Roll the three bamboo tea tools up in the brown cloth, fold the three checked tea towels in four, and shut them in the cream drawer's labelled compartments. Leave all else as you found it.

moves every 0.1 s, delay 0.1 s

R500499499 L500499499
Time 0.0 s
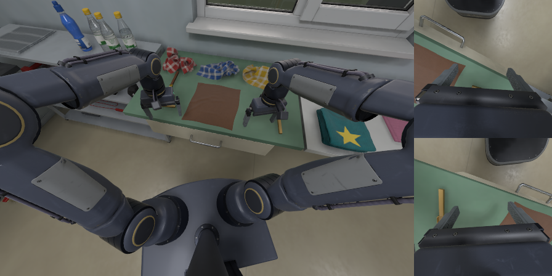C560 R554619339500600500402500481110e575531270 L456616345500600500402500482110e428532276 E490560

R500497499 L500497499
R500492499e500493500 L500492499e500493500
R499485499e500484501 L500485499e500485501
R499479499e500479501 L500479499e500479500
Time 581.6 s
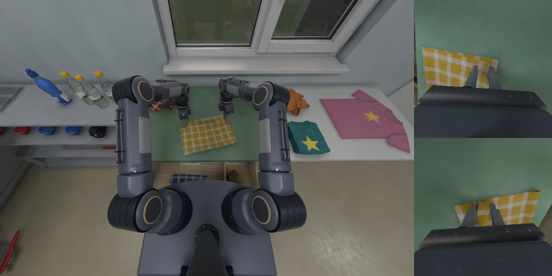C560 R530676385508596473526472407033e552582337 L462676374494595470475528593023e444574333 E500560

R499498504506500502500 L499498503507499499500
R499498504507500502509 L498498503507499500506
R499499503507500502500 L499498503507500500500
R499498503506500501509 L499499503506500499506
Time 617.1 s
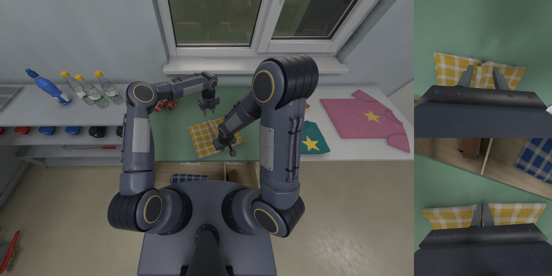C560 R520677335498600505409500460003e537545310 L502663387503600497591498542043e445584337 E500560

hold
L499499498500501501500
hold
hold
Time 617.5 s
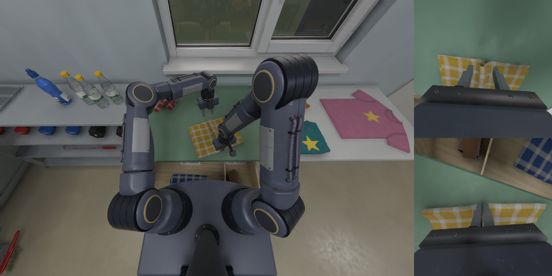C560 R520677335498600505409500460003e537545310 L501663386502600496592500538043e444584337 E500560

hold
L501503498500501500500
L502507497500501500497
L504511496
L505513496500501500500e501511503
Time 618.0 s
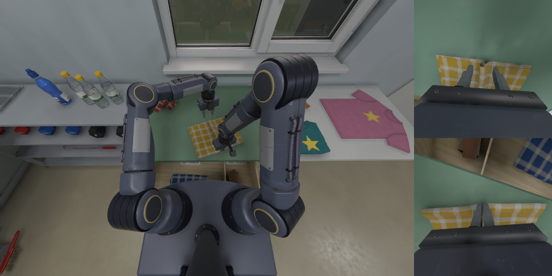C560 R520677335498600505409500460003e537545310 L501665385502600495593500537043e444584337 E500560

L505515495
L504515495500501500500
L503513496
L503512497500501500500
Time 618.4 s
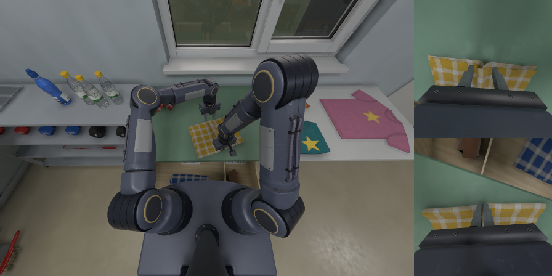C560 R520677335498600505409500460003e537545310 L503671384502600495593500536040e445588338 E500560

L502511498
L501509499
L500508499
L499507499
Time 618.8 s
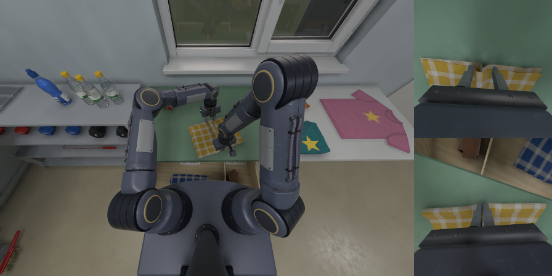C560 R520677335498600505409500460003e537545310 L504676383502600495594500535040e446591339 E500560

L499506499
L500504499
L500502500
L500502499500500500494
L500502499
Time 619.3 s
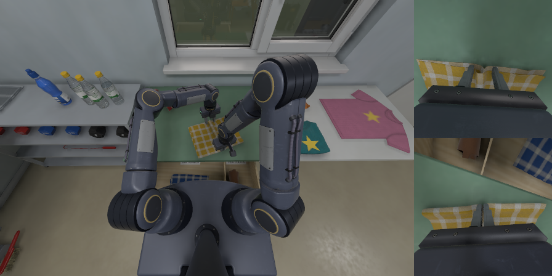C560 R520677335498600505409500460003e537545310 L504678384502600495594500535040e447592339 E500560

hold
hold
L500502499500500500497
hold
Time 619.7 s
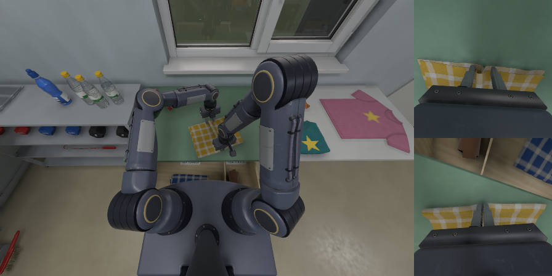C560 R520677335498600505409500460003e537545310 L504678384502600495594500535035e447592339 E500560

L499502499500500500495
hold
L500502499500500500497
hold
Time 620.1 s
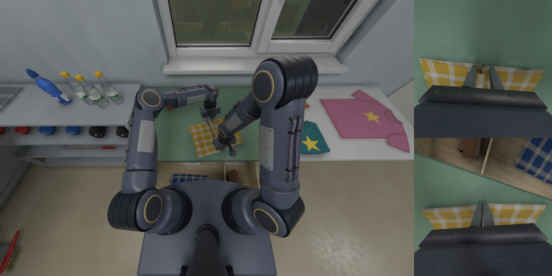C560 R520677335498600505409500460003e537545310 L504678384502600495594500535027e447592339 E500560

hold
L499502499500500500495
hold
L499502499500500500496
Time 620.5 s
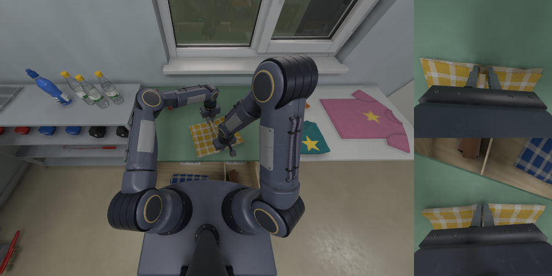C560 R520677335498600505409500460003e537545310 L504678384502600495594500535020e447592339 E500560

hold
L500502499500500500495
hold
L499502498500500500495
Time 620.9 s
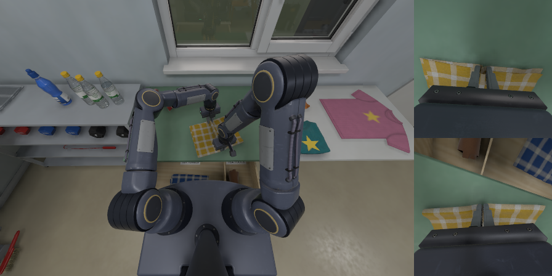C560 R520677335498600505409500460003e537545310 L504678384502600495594500535014e447592339 E500560

hold
hold
L500502499500500500495
hold
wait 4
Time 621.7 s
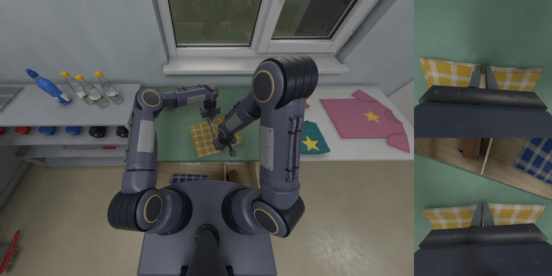C560 R520677335498600505409500460003e537545310 L504678384502600495594500535011e446592339 E500560

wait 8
L499501499
L499500499
L500499499
L500498499
hold
hold
hold
hold
hold
L500499499
hold
hold
hold
hold
hold
L500498499
L500497499
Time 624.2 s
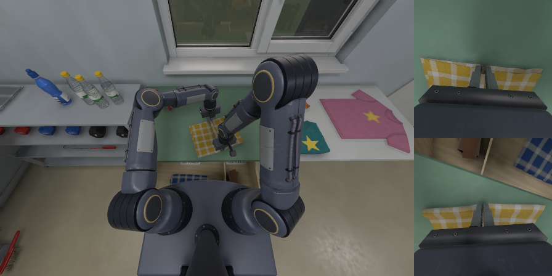C560 R520677335498600505409500460003e537545310 L504678384502600495594500535011e446592339 E500560

L500496499
L500496499
L500497499
L500498499
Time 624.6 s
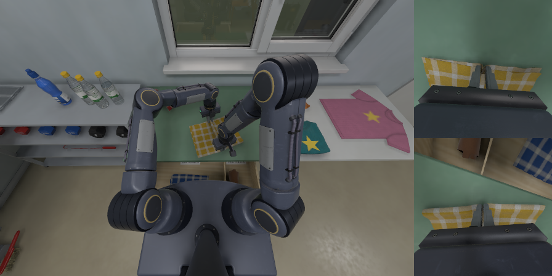C560 R520677335498600505409500460003e537545310 L504677384502600495594500535011e446591339 E500560

hold
hold
L500499499
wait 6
R500497499 L500497499
R500494499 L500494499
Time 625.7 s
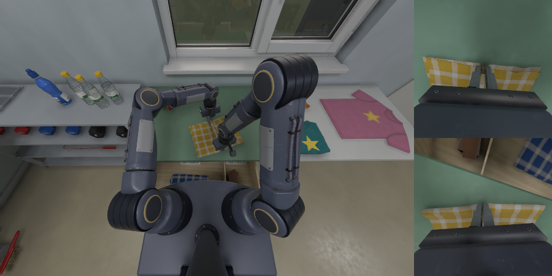C560 R520677335498600505409500460003e537545310 L504676384502600495594500535011e446591339 E500560

R500491499 L500491499
R500489499 L500489499
R500486499 L500487499
R500486499 L500486499
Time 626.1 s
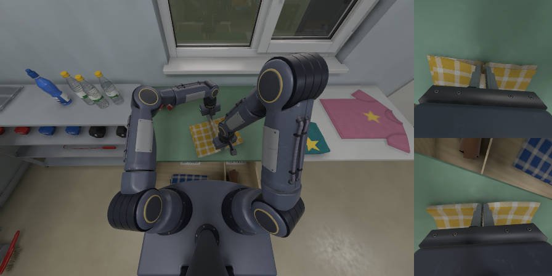C560 R520673335498600505409500460003e539543307 L504673384502600495594500535011e446589339 E500560

R500486499 L500486499
R500486499 L500487499
R500487499 L500488499
R500489499 L500489499
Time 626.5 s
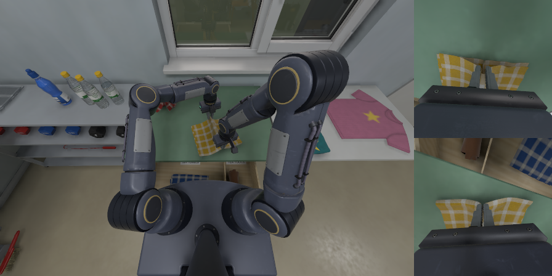C560 R520667335498600505409500460003e542539303 L504667384502600495594500535011e445586338 E500560

R499491500 L500491499
R499494500 L500494499
R500496500
hold
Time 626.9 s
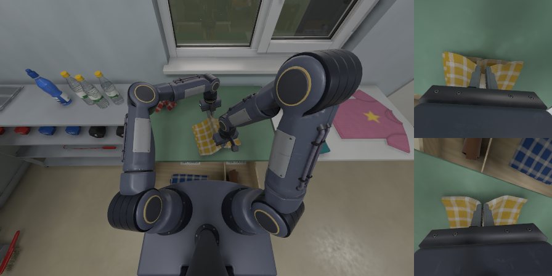C560 R520664335498600505409500460003e544537300 L504664383502600495594500535011e445584337 E500560

hold
hold
R500503499 L499502499
R500506499 L499504499
R500509499 L500507500
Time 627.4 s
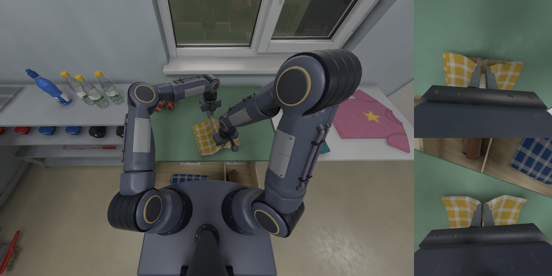C560 R520665335498600505409500459003e544538300 L504665383502600495594500535011e445584337 E500560

R500510499 L500509500
R500512499 L500511499
R500513499 L500511499
R500513499 L500511499e500510503
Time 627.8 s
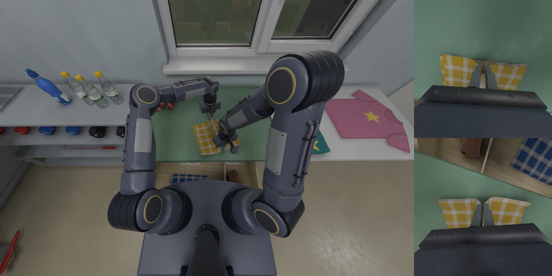C560 R520670335498600505409500459003e541540304 L504669384502600495594500535011e446586338 E500560

R500513499 L500511499
R500512499 L500510499
R500510499 L500508499
R500507499 L500506499
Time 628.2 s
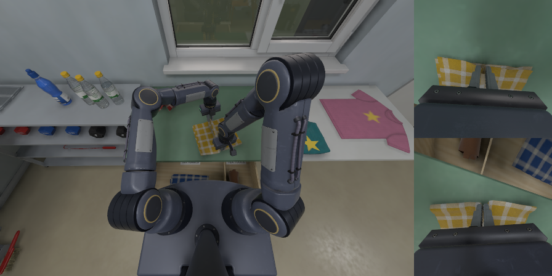C560 R520676335498600505409500459003e538543308 L504674384502600495594500535011e446590339 E500560

R500504499 L500504499
R500502499
L500499499500500500512
hold
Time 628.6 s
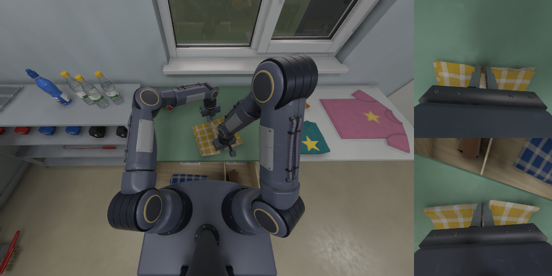C560 R520677335498600505409500459003e537545310 L504676384502600495594500535011e446591339 E500560

L500499499
hold
hold
hold
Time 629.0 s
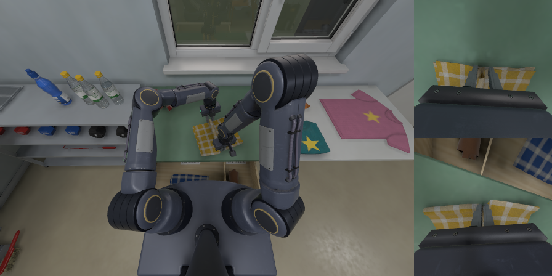C560 R520677335498600505409500460003e537545310 L504675384502600495594500535023e446591339 E500560

L500499499500500500521
hold
hold
hold
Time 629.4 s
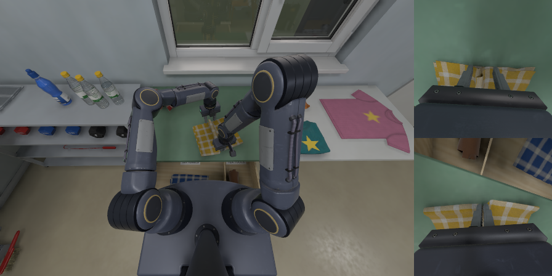C560 R520677335498600505409500460003e537545310 L504675384502600495594500535044e446591339 E500560

L500499499500500500517
hold
hold
hold
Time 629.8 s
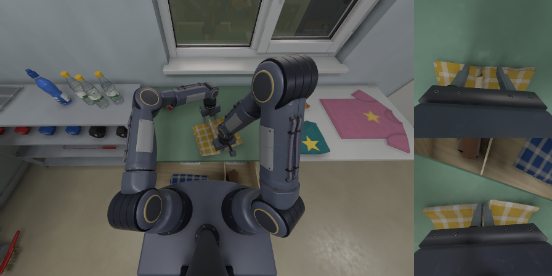C560 R520677335498600505409500460003e537545310 L504675384502600495594500535061e446591339 E500560

L500499499501500500509
L500498499
L500498499500500500505
L500497500
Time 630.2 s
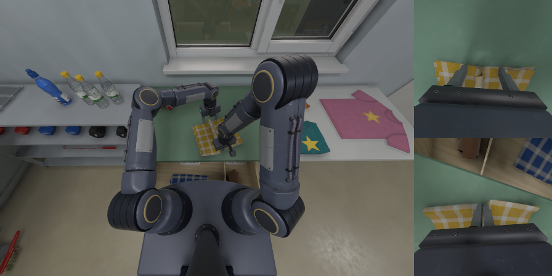C560 R520677335498600505409500460003e537545310 L504675383502600496594500535075e446590339 E500560

L500495500
L499493500
L499491500
L499491501
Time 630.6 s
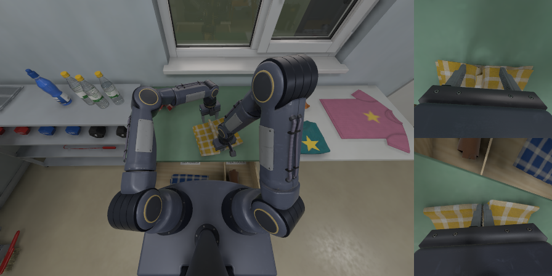C560 R520677335498600505409500460003e537545310 L504673384502600495594500535075e446590339 E500560

L500492501
L500494501
hold
hold
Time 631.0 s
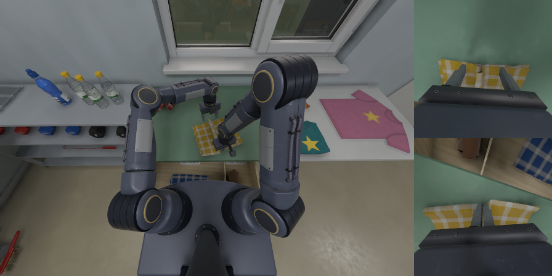C560 R520677335498600505409500459003e537545310 L504670385502600495594500535075e446588338 E500560

hold
L499501497500500500494
L498503495500499500500
L496506494500499500492
L496507493
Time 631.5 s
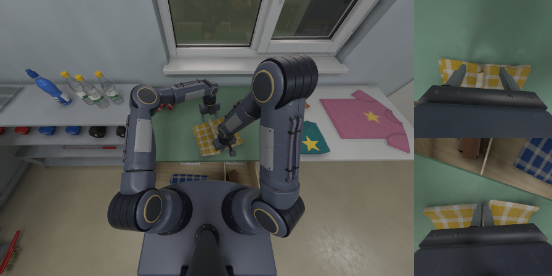C560 R520677335498600505409500460003e537545310 L503671383502600495593500536069e445588338 E500560

L496507494500499500492
L496507494
L498507496
L499506497
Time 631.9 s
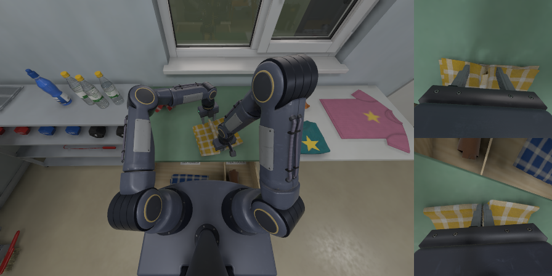C560 R520677335498600505409500460003e537545310 L501675381502600495593500537059e443588338 E500560

L500506498
L500506499
L500505500
L500504500
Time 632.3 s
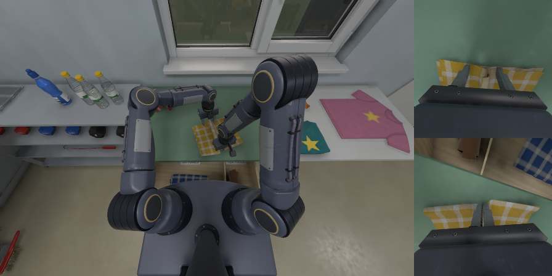C560 R520677335498600505409500459003e537545310 L501678381502600495593500537059e443590338 E500560

L500502499
L500502499500500500497
L501502499500500500496
L502502499500500500510
L503502500500501500508
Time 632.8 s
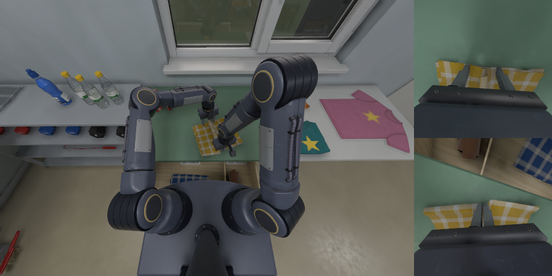C560 R520677335498600505409500459003e537545310 L501678381502600495593500537059e443590339 E500560

L503502500500501500517
L504502500
L504502499500501500521
L503502499
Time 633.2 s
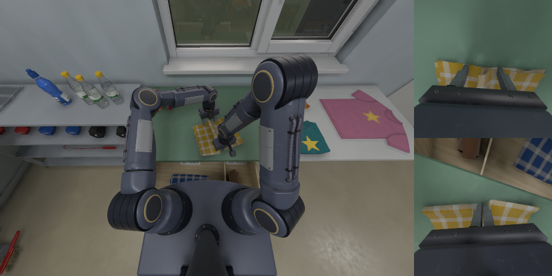C560 R520677335498600505409500459003e537545310 L503678382502600495593500536069e445591339 E500560

L503502499500501500513
L503502499
L503502499500500500505
L503502500
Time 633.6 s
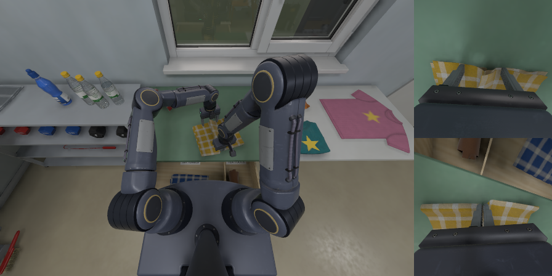C560 R520677335498600505409500460003e537545310 L504678382502600495594500535082e446591339 E500560

L503502500500501500505
L503502499
L503502499500501500505
L504502499
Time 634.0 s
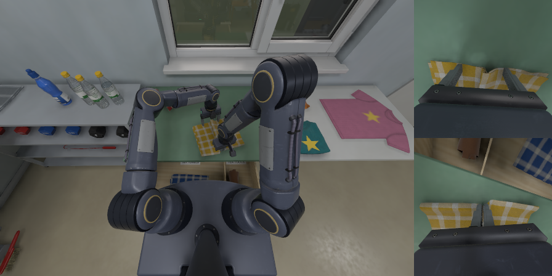C560 R520677335498600505409500460003e537545310 L505678382501600495594500534092e447591339 E500560

L504502500500500500507
L503502500
L503502499500500500503
L503502499
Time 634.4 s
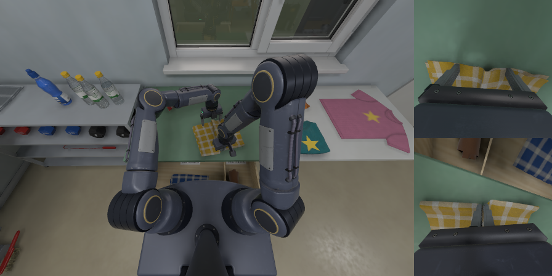C560 R520677335498600505409500460003e537545310 L506678383501600495594500534104e448592339 E500560

L503502499
hold
hold
hold
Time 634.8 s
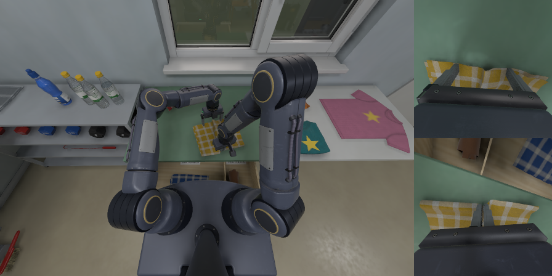C560 R520677335498600505409500460003e537545310 L507678383501600495594500534107e449592339 E500560

hold
L500501499
L500500499
L500497499
L500493499
L501489498e497498499
L501488498
L499490499
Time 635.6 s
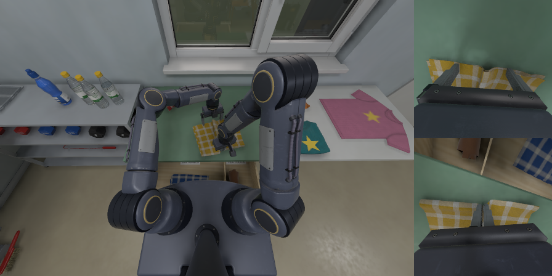C560 R520677335498600505409500460003e537545310 L507676383502600495594500534107e449591339 E500560

L500492500
hold
L500498499
hold
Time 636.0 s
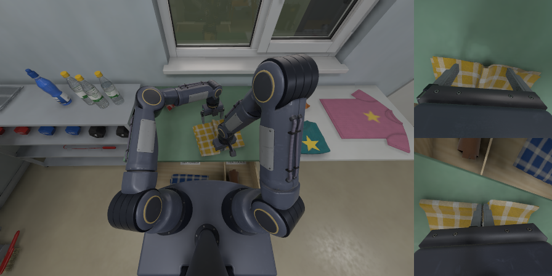C560 R520677335498600505409500460003e537545310 L507673383502600495594500534107e448590339 E500560

hold
L501500499500501500492
L502500500500502500500
L503500500500503500500
L504500499500503500492
